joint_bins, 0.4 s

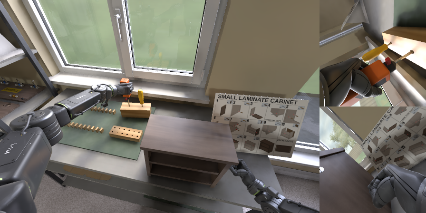R joints 40 62 -96 91 59 47 88, 456 -196 847, 17 99 0, 99 -17 0, 0, tips 18 37 68, 14 40 105, 5 36 63, -8 33 56, -19 32 50. L joints 68 43 -80 48 -21 23 15, 756 346 942, 92 19 -34, -17 98 7, 25, tips 12 -16 106, 18 -61 108, 4 -46 101, -13 -45 98, -26 -64 93. Torso joints 729. Base. Head 12 42. Camera 136 17 1406, 73 15 -67, 21 -98 0

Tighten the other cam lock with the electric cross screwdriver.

128 128 128 128 128 128 128 0 128 128 128 128 128 128 128 128 128 128 128 128 128 128 128 116 117 142 108 132 137 110 31 128 128 128 128 128 128 128 128 128 128 128 128 128 128 128 128 128 128 128 128 128
